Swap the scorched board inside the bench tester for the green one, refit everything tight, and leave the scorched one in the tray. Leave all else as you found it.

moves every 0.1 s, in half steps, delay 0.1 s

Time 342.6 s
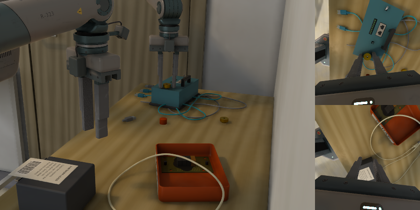C521 R469588438499600500567501425042e408532379 L511602569499600500600501504035e476517644

L496498501500500500495
L498498498500502500495
hold
L498496498500500500495
hold
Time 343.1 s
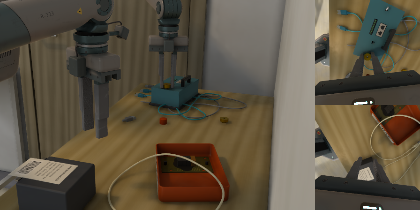C521 R468588438499600500567501425042e408532379 L511602569500600500600500504025e476517644

L498496498500500500495
L498496498500500500504
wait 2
L498496498500544500500
L498498498500588500500e503500496
L498498498500622500500
L498498498500632500500
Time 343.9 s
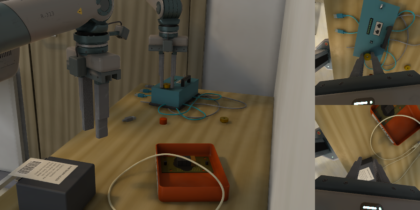C521 R469588438499600500567501425042e408532379 L511602569500600500599500485025e476517644

L498498498500634500500e504506497
L498498498500634500500
L498498498500636500500
L498498498500636500500e504506497
L498498498500636500500
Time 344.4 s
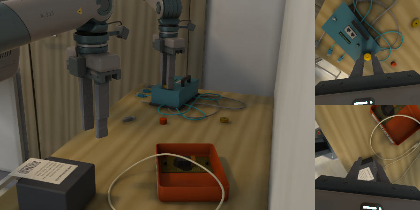C521 R469588438499600500567501425042e408532379 L511602569500600500552500415025e476519645

L498498498500634500500e503500496
L498498498500634500500
L498498500500634500500
L498498500500636500500e503504496
L498498500500636502500
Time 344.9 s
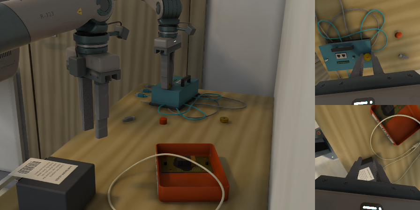C521 R468588438499600500567501425042e408532379 L511602569500600500458500409025e476520645

L498498500500636502500
L498498500500634500500e503502496
L498498500500634500500
L498498500500634500500
L498498500500636500500
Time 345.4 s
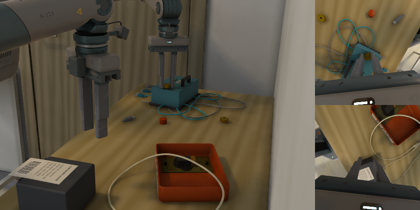C521 R468588437499600500567501425042e408532379 L511602569500600500400500494025e476520645

L498498500500636500500e503502496
L498498500500636502500
L498498500500634502500
L498498500500634502500
L498498500500634500500e503504496
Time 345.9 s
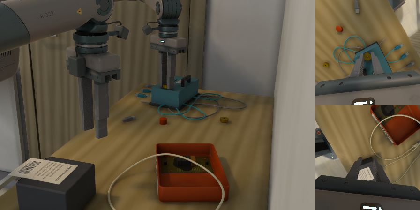C521 R468588437499600500567501425042e408532379 L511602569500600500440500580025e476521645

L500498500500636500500
L500498500500636500500
L500498500500636500500e503502496
L498498500500628500500
L498498500500592500500
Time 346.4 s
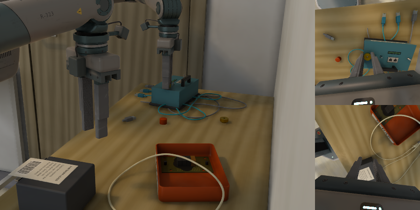C521 R468588437499600500567501425042e408533379 L511602569500600500524500597025e476523645

hold
hold
hold
hold
hold
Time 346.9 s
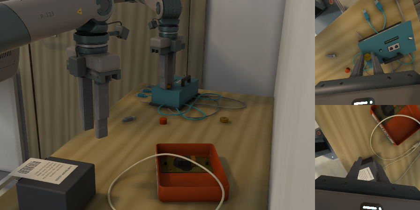C521 R468588438499600500567501425042e408533379 L511602569500600500567500574025e476523645

L498498498500500500510
hold
hold
hold
L498498500500476500500
L498498500500436500500
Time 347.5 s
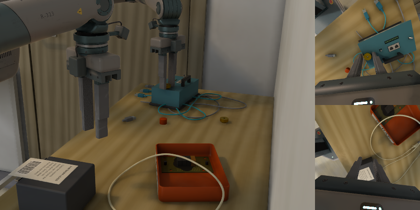C521 R469588437499600500567501425042e408533379 L511602569500600500567500574035e476523645

L498498500500396500500e502494498
L496498501500374500500
L498496500500368500500
L496498499500366500500e503492494
L498498498500366500500
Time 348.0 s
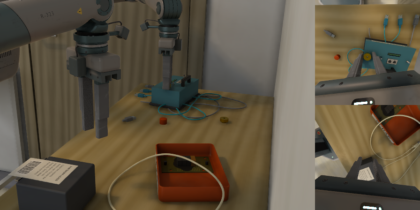C521 R468588438499600500567501425042e408532379 L511602569500600500507500600035e476522645

L498498498500364500500
L498496500502364500500
L498496500502364500500e503494496
L498498500502366500500
L498498498500366500500
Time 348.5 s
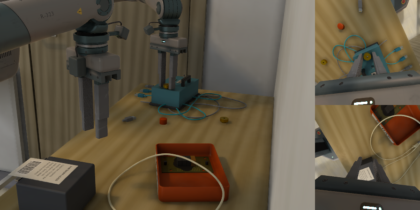C521 R468588437499600500567501425042e408532379 L511602569500600500427500568035e476521645

L498498498500366500500e503492494
L498498500500364500500
L498496500500364500500
L496498501500364500500
L496498501500366500500e503494494
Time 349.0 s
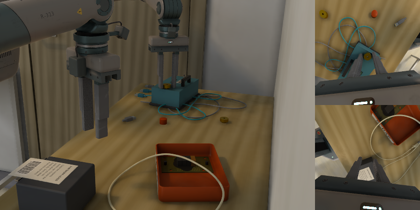C521 R468588437499600500567501425042e408532379 L511602569500600500405500468035e476520645

L496498501502366500500
L498498498502366500500
L498496498500366500500e503494494
L498498498500364500500
L498496500500364500500
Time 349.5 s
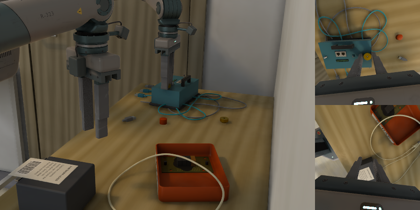C521 R468588437499600500567501425042e408532379 L511602569500600500474500404035e476519645

L498498500500364500500e503492494
L498498500500366500500
L498498500500388500500
L498498500500430500500
hold
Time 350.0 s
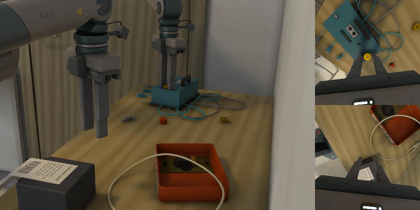C521 R468588437499600500567501425042e408532379 L511602569499600500564500423035e476518644

hold
L498498498500498498495
hold
L496496499500500500495
hold
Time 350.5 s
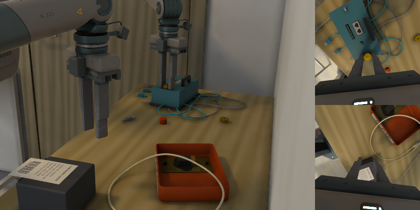C521 R468588438499600500567501425042e408532379 L511602569500600500574500433030e476518645

L498496500500502500495
hold
L498496500500500500495
L498496500500500500504
hold
hold
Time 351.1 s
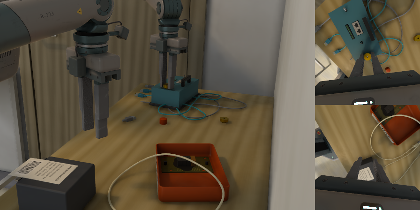C521 R469588437499600500567501425042e408532379 L511602569500600500574500432025e476518645

hold
hold
L496496501
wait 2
L496496501500542500500
L496496501500584500500e503500496
L496496501500618500500
L498498500500628500500
L498498500500630500500e504506497
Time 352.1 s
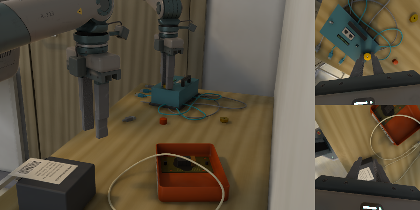C521 R469588438499600500567501425042e408532379 L511602569499600500535500406025e476518645

L498498500500630500500
L498498500500630500500e503502496
L498498500500630500500
L498500500500632500500
L498500500500632500500e502504500
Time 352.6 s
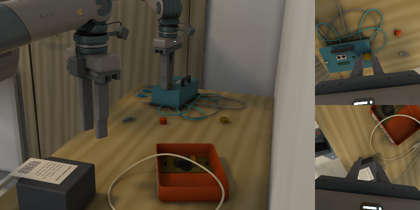C521 R468588437499600500567501425042e408533379 L511602569500600500445500417025e476519645

L498500498498632500500
L498500498500630500500
L498502498498630500500e503502496
L498502498498630500500
L498502498500632500500
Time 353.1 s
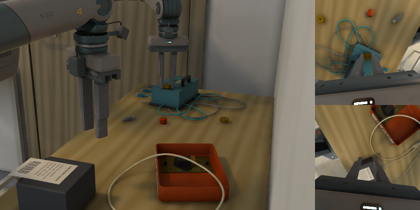C521 R468588438499600500567501425042e408532379 L511602569500600500400500497025e476521645

L496502501500632500500
L496502501500632500500e503506496
L496504501500630502500
L496504499500630502500
L496504499500624502500e505508495
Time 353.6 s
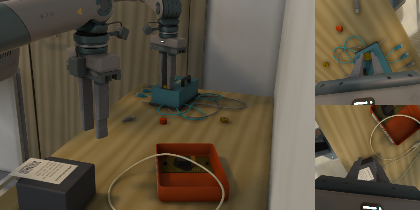C521 R468588437499600500567501425042e408533379 L511602569500600500440500580025e476521645

L496504499500590502500
hold
L496504501500518500500
hold
hold
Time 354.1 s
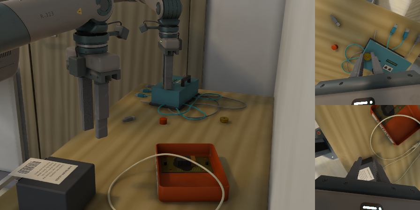C521 R468588437499600500567501425042e408532379 L511602569500600500483500599025e476522645

hold
L496504499500534500500
L496504499500562500500e503500496
L496504499500562500500
hold
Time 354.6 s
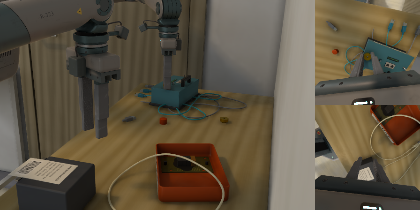C521 R468588438499600500567501425042e408532379 L511602569500600500503500600025e476522645

L498504500
hold
hold
hold
L500504500500536500500
L500504500500564500500
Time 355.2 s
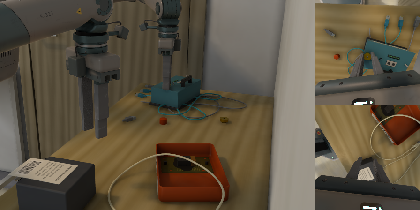C521 R468588437499600500567501425042e408532379 L511602569500600500513500599025e476522645

L500504500500562500500
L498504498
L496504501500512502500
hold
hold
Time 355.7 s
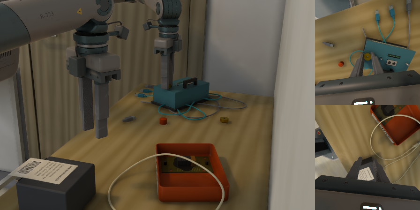C521 R468588437499600500567501425042e408532379 L511602569500600500542500591025e476523645

hold
L496504501500536502500
L496504501500562502500e503498496
L498504498500562500500
L498504498
hold
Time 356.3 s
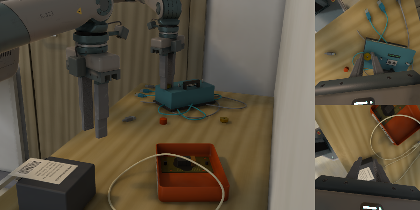C521 R468588437499600500567501425042e408532379 L511602569500600500565500576025e476522645

hold
hold
L498504500500502500510
hold
hold
hold
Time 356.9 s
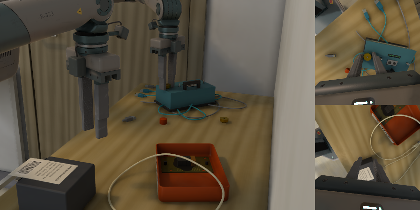C521 R468588437499600500567501425042e408532379 L511603569500600500567500574035e476523645

L498500500500496500500
L498498500500470500500
L498496500500442500500
L496494501500422500500
L496492501500414500500e503494494
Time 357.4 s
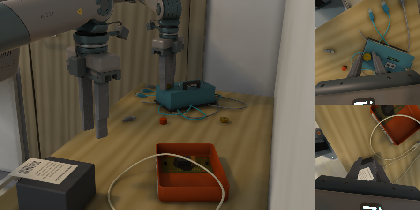C521 R469588437499600500567501425042e408532379 L511603569500600500552500585035e476523645

L496492501500410500500e503492494
L498494498500414500500e503490494
L498494498500440500500
L498496498500468500500
hold
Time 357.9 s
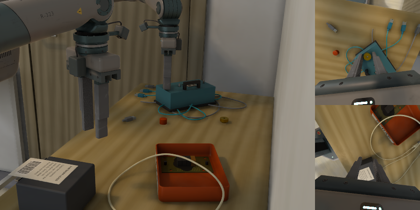C521 R468588437499600500567501425042e408532379 L511602569499600500498500600035e476521645

L498498500500498500495
hold
L498498500500500500495
hold
L498498500500500500495
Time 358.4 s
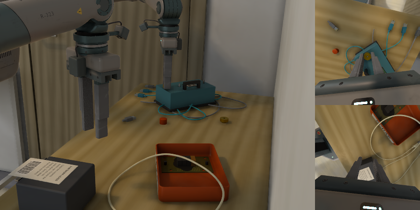C521 R468588437499600500567501425042e408532379 L511602569499600500496500600025e476521645

hold
L498498500500500498495
L498498500500500498504
hold
hold
hold
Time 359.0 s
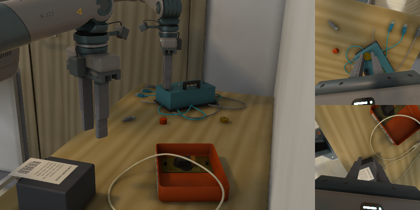C521 R468588437499600500567501425042e408532379 L511602569500600500495500600025e476521646

hold
L498500500
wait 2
L498502500500518500500
L498504500500534500500
L498506498500548500500
L498506498500550500500
L498506498500536500500
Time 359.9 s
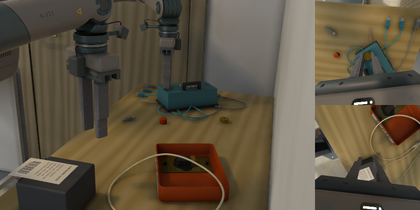C521 R468588438499600500567501425042e408532379 L511602569500600500509500600025e476522646

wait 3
L496506501502504500500
hold
hold
L496502501
L496500501500504500513
hold
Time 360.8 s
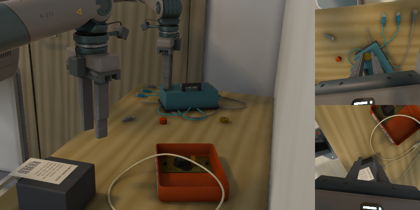C521 R468588437499600500567501425042e408533379 L511602569500600500524500597025e476522645

hold
L498496500
L498492500
L498480498
L502466498500498500500
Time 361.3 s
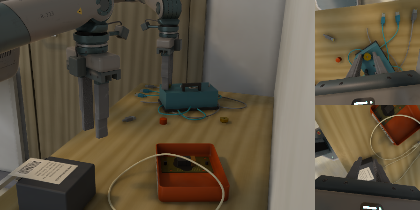C521 R468588438499600500567501425042e408532379 L511602569500600500525500597038e476522646

L515452494500490500500
L533448490500478500495
L550454483500466500500e521472463
L562468482500460500494
L570484479502456500500
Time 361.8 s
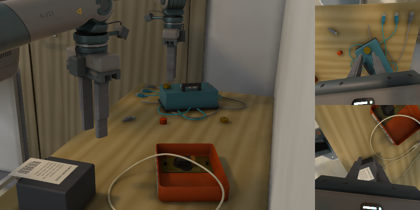C521 R468588438499600500567500425042e408532379 L514594568500600500518500598033e477519643

L572496478502454500500
L564502481500458500500
L552504485500466498500
L531502492500480498500
L514500496500490498500
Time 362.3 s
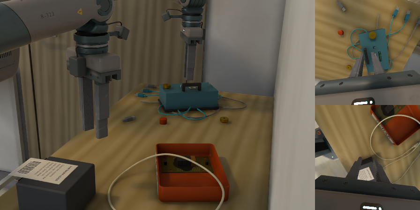C521 R469588437499600500567501425042e408532379 L530592563499600500485500599027e483517634

hold
hold
hold
L498516498
L498532498
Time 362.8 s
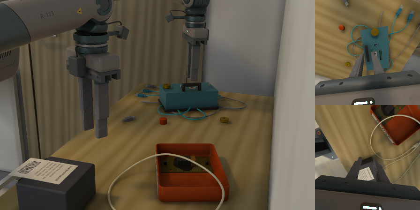C521 R468588438499600500567501425042e408532379 L532593563499600500480500598027e483517633

L496544499e507516493
L496542501e507516493
L496530501e505508493
Le503506496
hold
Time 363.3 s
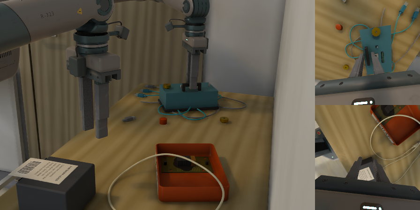C521 R469588437499600500567501425042e408532379 L532600563499600500480500598027e484520632

L498498500500500498473
hold
hold
hold
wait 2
L499498506500490500500
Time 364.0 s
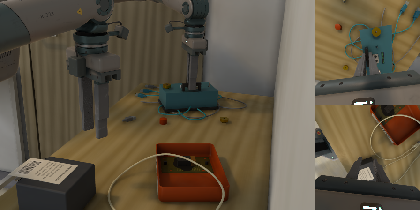C521 R468588437499600500567501425042e408532379 L532601563500600500480500598010e484520633

L502498514500480500500
L503498522500470500500
L501498526500466500500
L499498526500466500500
L499498526500464500500
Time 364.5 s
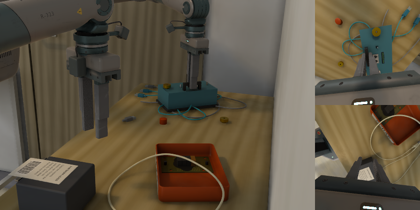C521 R469588437499600500567501425042e408532379 L532601566500600500465500593010e483521635

L499498526500464500500
L497498527500464500500
L495498527500464500500
L493498527500464500500e491494511
L492498527500466500500e491494511
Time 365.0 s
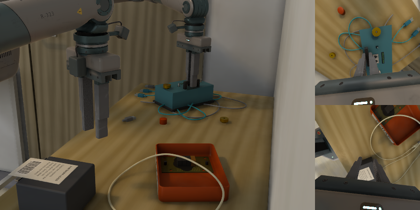C521 R469588437499600500567501425042e408532379 L532601571500600500444500583010e481521638

L489498526500466500500e492500513
L489498524500466500500e490502515
L489498526500464500500
L487498524500464500500
L485498524500464500500
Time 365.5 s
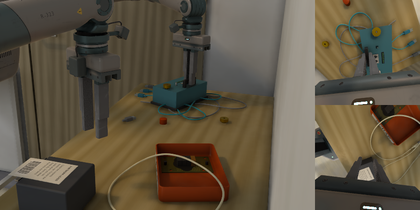C521 R468588438499600500567501425042e408532379 L531601578500600500423500563010e478521643

L485498522500466500500
L486498520500470500500
L489498511500480500500
hold
hold
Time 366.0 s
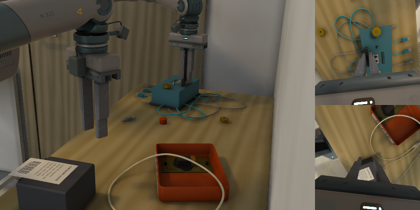C521 R468588438499600500567501425042e408532379 L529601582500600500411500546010e475521647

hold
L496498501500498500517
hold
hold
hold
L498494498
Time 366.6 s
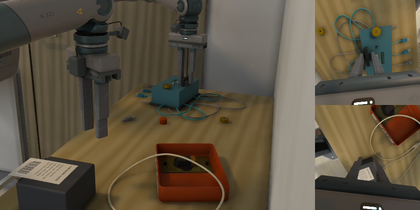C521 R468588438499600500567501425042e408532379 L528601582500600500411500545027e474522647

L498480498
L499464496
L506442485500494500500
L518432467500488500515
L534450439500476500500e540464434
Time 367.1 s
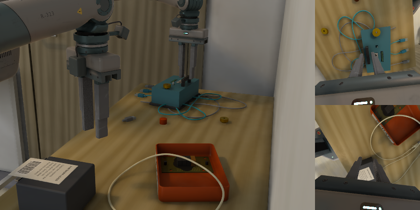C521 R468588438499600500567501425042e408532379 L529595581500600500410500543030e474520647

L548482417500466500500e555472410
L554518404502458500500e561488397
L556538402500454500500
L552552404500454500500
L552556408500454498500
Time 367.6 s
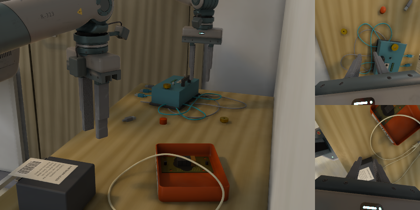C521 R469588437499600500567501425042e408532379 L539594565499600500402499522042e484516630

L552558408500454498500
L552560408500452498500
L552560408500454498500e539534382
L549558413500456498500
L541546428500464498500
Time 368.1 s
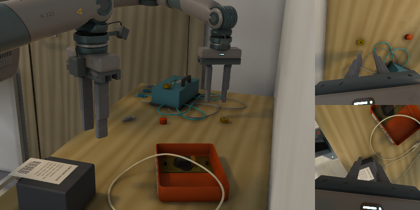C521 R469588437499600500567500425042e408532379 L551608544499600500401499484042e494522608

L529532448499472496500
L516518472
hold
hold
L498498500
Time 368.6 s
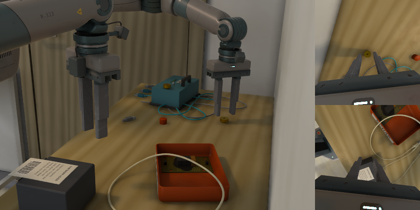C521 R468588437499600500567501425042e408532379 L557614535500600500405500469042e498526594

L498498500500500500500
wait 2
L496498501
L496504501
L496516501
L498526500
